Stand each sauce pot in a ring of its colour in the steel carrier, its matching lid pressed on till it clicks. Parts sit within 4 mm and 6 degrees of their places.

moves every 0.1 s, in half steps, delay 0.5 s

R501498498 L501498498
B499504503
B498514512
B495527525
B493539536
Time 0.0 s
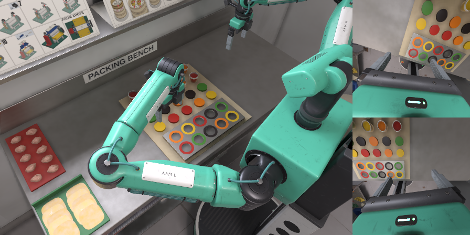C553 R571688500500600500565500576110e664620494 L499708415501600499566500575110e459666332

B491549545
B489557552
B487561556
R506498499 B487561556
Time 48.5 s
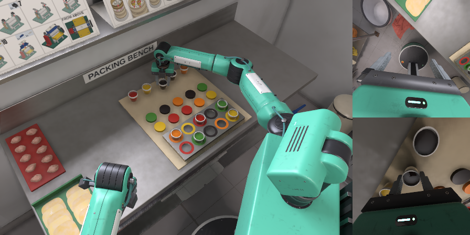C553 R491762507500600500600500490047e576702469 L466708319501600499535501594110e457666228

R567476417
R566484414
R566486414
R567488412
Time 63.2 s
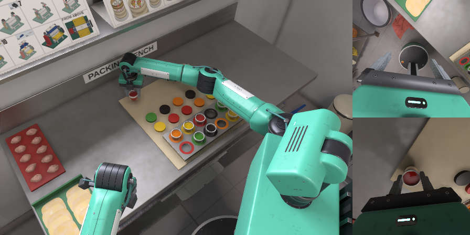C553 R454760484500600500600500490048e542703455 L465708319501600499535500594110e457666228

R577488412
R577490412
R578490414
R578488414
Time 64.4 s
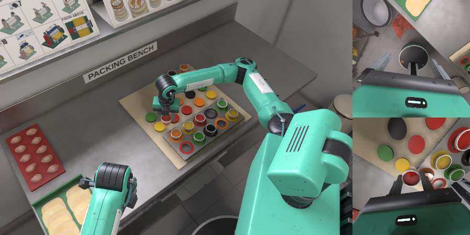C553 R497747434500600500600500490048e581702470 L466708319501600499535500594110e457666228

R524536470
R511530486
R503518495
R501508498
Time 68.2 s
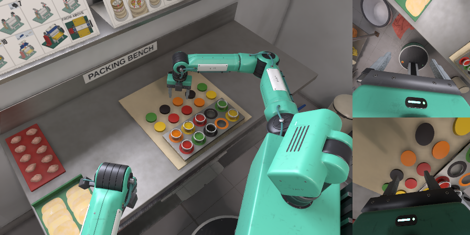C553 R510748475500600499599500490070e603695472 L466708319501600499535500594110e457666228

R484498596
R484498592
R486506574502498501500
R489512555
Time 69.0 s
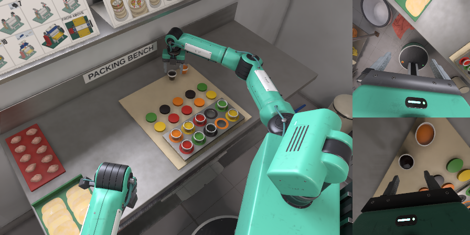C553 R505749519500600499599500490070e585698471 L466708319501600499535501594110e457666228

hold
hold
hold
hold
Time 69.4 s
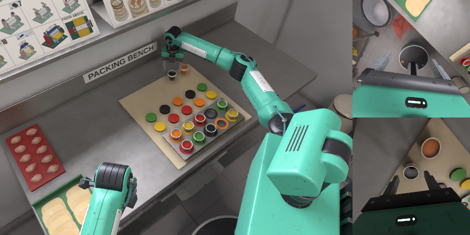C553 R504753525500600499600500490070e579699470 L466708319501600499535501594110e457666227

R500496496
hold
R502496497
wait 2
R502518497
R502538497
R500540496
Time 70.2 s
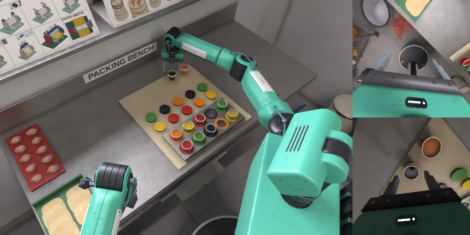C553 R504754524500600500600500490070e579699470 L466708319501600499535501594110e457666228

R500528496
R502512497
hold
hold
R501496498500502500471
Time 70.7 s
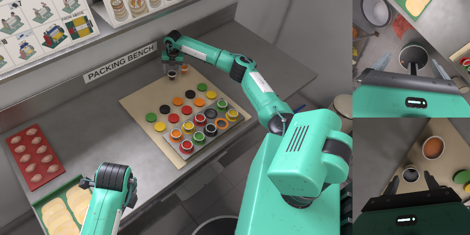C553 R504759524500600500600500490070e579701470 L466708319501600499535500594110e457666228

hold
hold
hold
R503494495
R511480486
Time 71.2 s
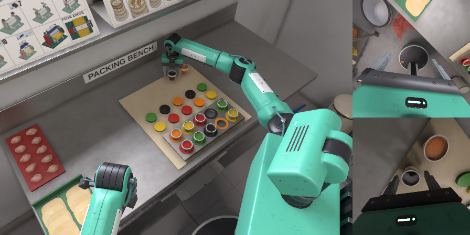C553 R504762524500600500600500490070e579702470 L466708319501600499535500594110e457666227

R521466471
R540464447
R557470425
R566478414
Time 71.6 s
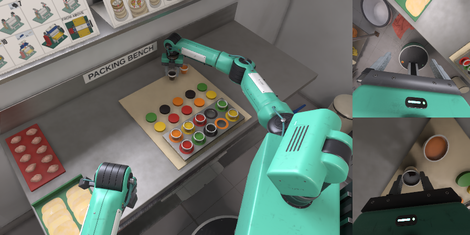C553 R504762524500600500599500489048e578702469 L466708319501600499535501594110e457666228

R568484408
R569488406
R570490405
R570490405
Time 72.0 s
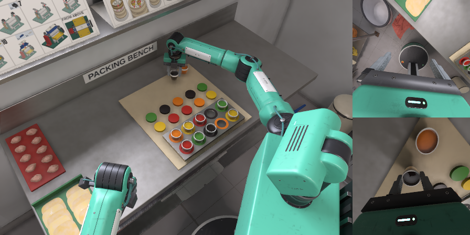C553 R508757518500600501599500489048e588700471 L466708319501600499535500594110e457666228

R570488405
R569490406
R569490406
R567492410
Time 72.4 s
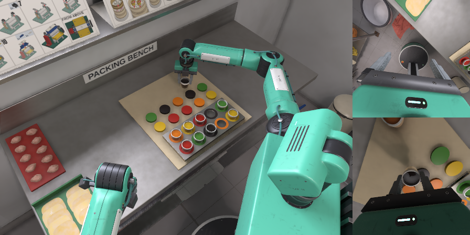C553 R521753500500600501599500490048e610693471 L466708319501600499535500594110e457666227

R563494415e552466478
R553500427
R541506443
R523514467
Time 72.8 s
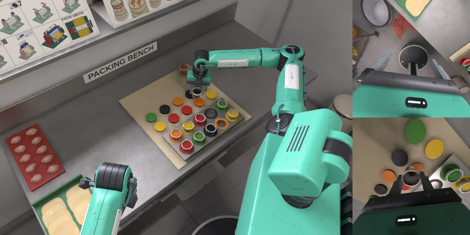C553 R536751480500600501599500490048e627683468 L466708319501600499535500594110e457666228

R507516488
R500512496
hold
hold
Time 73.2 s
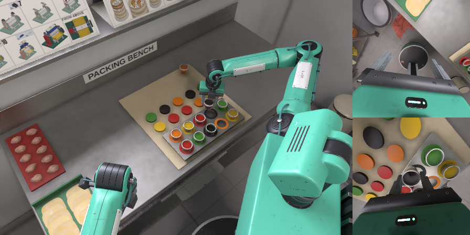C553 R548751462499600501599501490048e638674463 L466708319501600499535500594110e457666228

hold
R501510498
R501522498
R501526498
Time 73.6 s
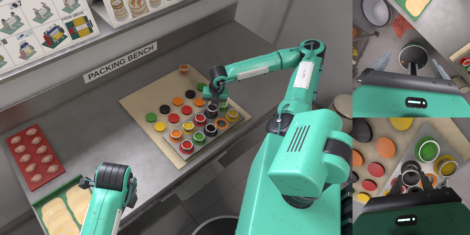C553 R551754458500600500599500490048e640673462 L466708319501600499535501594110e457666228

R501522498500500500514
hold
R501502498
hold
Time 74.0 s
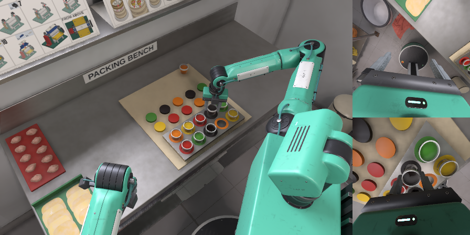C553 R551755458500600500599500490048e639673463 L466708319501600499535500594110e457666228

hold
hold
R499470502
R495446511502500501504
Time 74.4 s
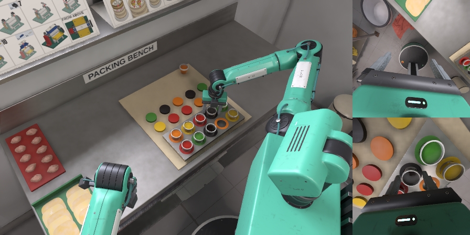C553 R551760458500600500599500490062e638674463 L466708319501600499535501594110e457666228

R485448538
R474464567500500500504
R464480586
R462492594
R461496596
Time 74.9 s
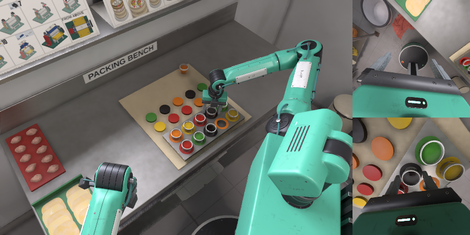C553 R551758459500600500599500490062e638673463 L466708319501600499535501594110e457666228

R461496596
R461496596
R462496597
R462496597
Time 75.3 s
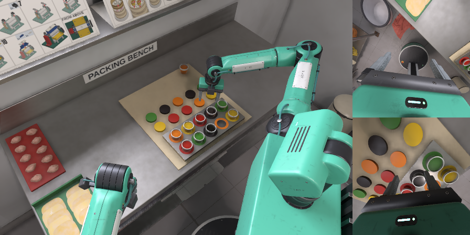C553 R546750472500600500599500490070e636675464 L466708319501600499535500594110e457666228

R460496598
R460496598
R460496598
R461496596
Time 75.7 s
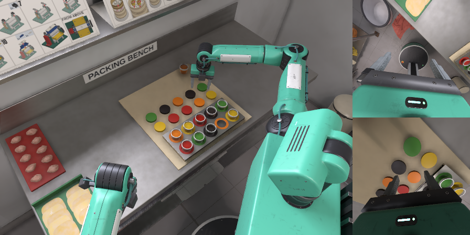C553 R537749493500600499599500490070e626683468 L466708319501600499535501594110e457666228

R463496588
R471502572
R477510554
R489514529
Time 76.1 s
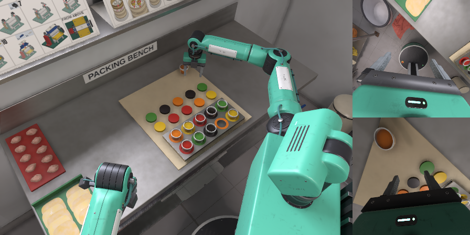C553 R529749515500600499599500490070e611691471 L466708319501600499535501594110e457666228

R497516508
R503510499
hold
hold
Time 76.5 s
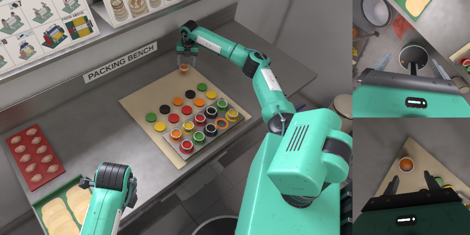C553 R522750533500600498599500490070e591696472 L466708319501600499535501594110e457666227

hold
R500520496
R500540496
R500540496
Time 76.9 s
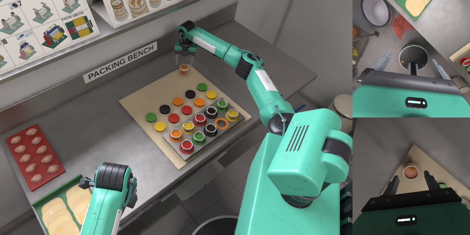C553 R521753537500600499599500490070e586698471 L466708319501600499535501594110e457666227

R502526497
R502512497
hold
hold
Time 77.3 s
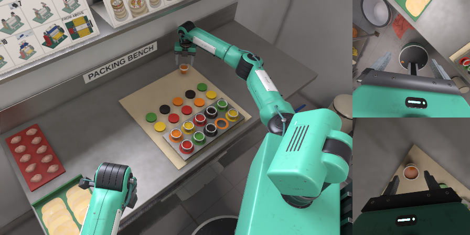C553 R520755537500600500599500490070e586698471 L466708319501600499535500594110e457666227

R501496498500500500471
hold
hold
R502496497
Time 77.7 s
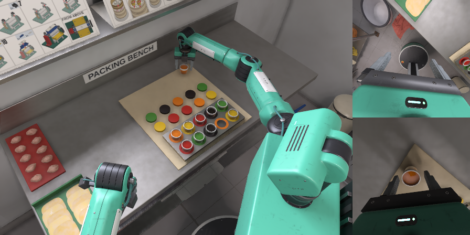C553 R520762537500600500599500490070e585701471 L466708319501600499535501594110e457666227

R503494495
R508480484
R516466467
R529462443
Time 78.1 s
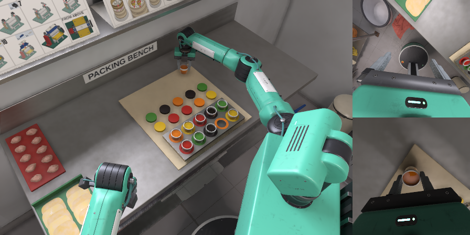C553 R520762537500600500599500490048e585701471 L466708319501600499535501594110e457666227

R540466419
R548472402
R550478394
R551482393
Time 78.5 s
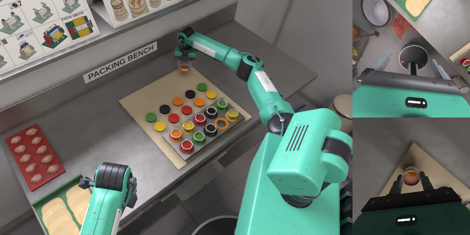C553 R521760535500600500599500490048e587700471 L465708319501600499535501594110e457666227

R548484393
R548484393
R550484394
R551484393
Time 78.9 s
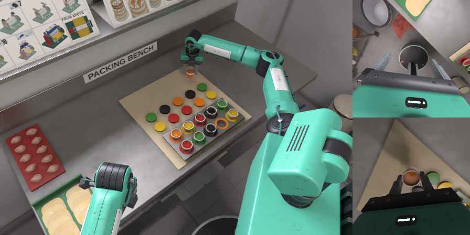C553 R529753518500600501599500490048e607695472 L466708319501600499535500594110e457666227

R551484393e554460478
R548484393
R549484396
R549486396
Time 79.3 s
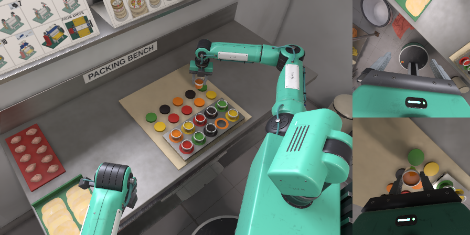C553 R539750496500600501599500490048e625684469 L466708319501600499535500594110e457666227

R550490394
R548496398
R543506406
R532522428
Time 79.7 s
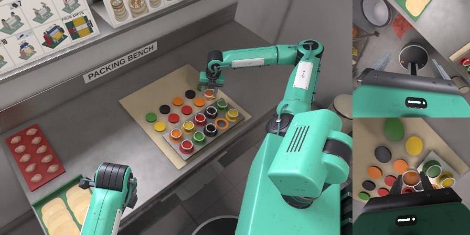C553 R549747473500600501599501490048e638674463 L466708319501600499535501594110e457666228

R521536452e499506502
R511534476
R504524490
R502512497
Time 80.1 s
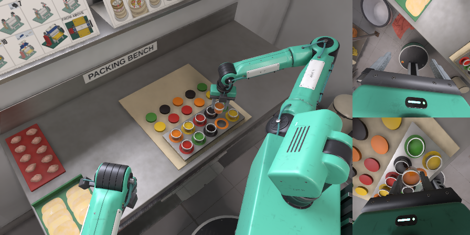C553 R559746452500600500599501490048e647665457 L466708319501600499535500594110e457666228

hold
hold
R501510498
R501522498
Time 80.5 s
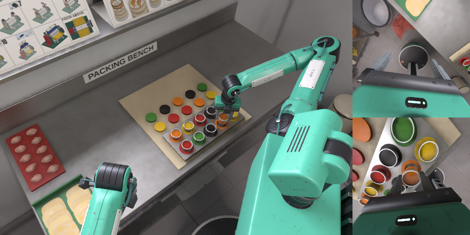C553 R563753443500600500599500490048e648664456 L466708319501600499535501594110e457666228

R501526498
R499522497500500500514
R499512497
hold
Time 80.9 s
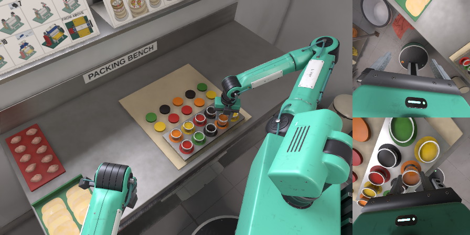C553 R563754443500600500599500490048e648664457 L466708319501600499535500594110e457666228

hold
hold
hold
R500470500
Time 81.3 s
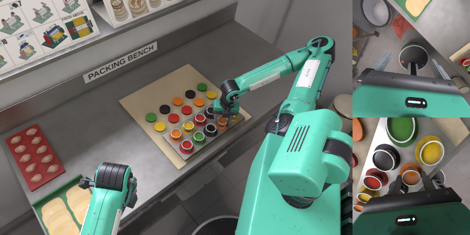C553 R563760443500600500600500490062e645666458 L466708319501600499535501594110e457666228

R493444503502500501507
R470440514
R444454529501500498506
R421480542
R408502548
R405510549
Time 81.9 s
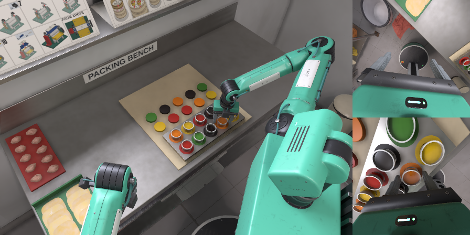C553 R562758443500600500600500490062e646665458 L466708319501600499535501594110e457666228

R405512549
R411512548
R417516542
R438528531
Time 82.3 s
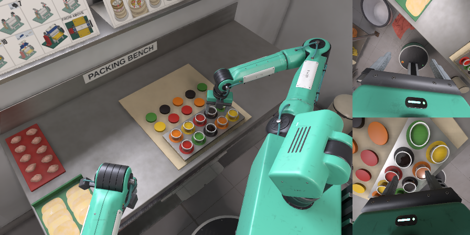C553 R551749449500600500600500490075e640671462 L466708319501600499535500594110e457666228

R462538519
R483534508
R496522500
R501510498
